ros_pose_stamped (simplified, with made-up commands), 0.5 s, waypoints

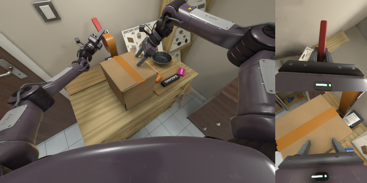R 601 -59 1064, -1 60 -80, 100 1 0, 75. L 828 160 1129, 79 -54 30, -50 -28 82, 22. Base. Head -6 56. Camera 126 -7 1424, 55 -6 -83, -10 -99 0
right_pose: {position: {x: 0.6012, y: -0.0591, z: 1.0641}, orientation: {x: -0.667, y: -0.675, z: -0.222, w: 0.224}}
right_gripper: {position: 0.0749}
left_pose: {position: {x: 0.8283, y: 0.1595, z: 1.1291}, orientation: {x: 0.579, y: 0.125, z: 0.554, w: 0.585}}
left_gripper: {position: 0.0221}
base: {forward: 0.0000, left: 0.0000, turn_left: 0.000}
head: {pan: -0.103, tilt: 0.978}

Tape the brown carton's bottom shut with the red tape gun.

right_pose: {position: {x: 0.6013, y: -0.0591, z: 1.0575}, orientation: {x: -0.669, y: -0.675, z: -0.219, w: 0.221}}
right_gripper: {position: 0.0748}
left_pose: {position: {x: 0.8071, y: 0.2141, z: 1.2062}, orientation: {x: 0.579, y: 0.129, z: 0.551, w: 0.587}}
left_gripper: {position: 0.0000}
base: {forward: -0.0001, left: -0.0001, turn_left: 0.000}
head: {pan: -0.105, tilt: 0.977}
